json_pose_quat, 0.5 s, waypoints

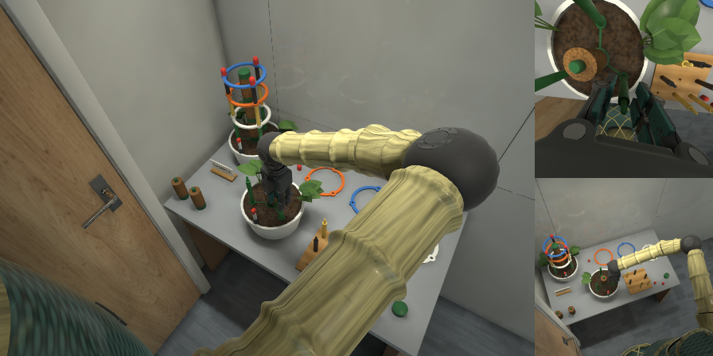R 714 -10 207, 0 0 -100, -25 -97 0, 34. Base. Camera 206 -347 1051, 52 38 -77, 49 -87 -10
{"arm": {"position": [0.714, -0.010, 0.207], "rotation": [0.001, 0.992, -0.126, 0.000], "gripper": 0.034}, "base": [0.000, 0.000, 0.000]}

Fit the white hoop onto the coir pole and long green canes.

{"arm": {"position": [0.717, -0.016, 0.291], "rotation": [0.000, 0.994, -0.111, 0.001]}}
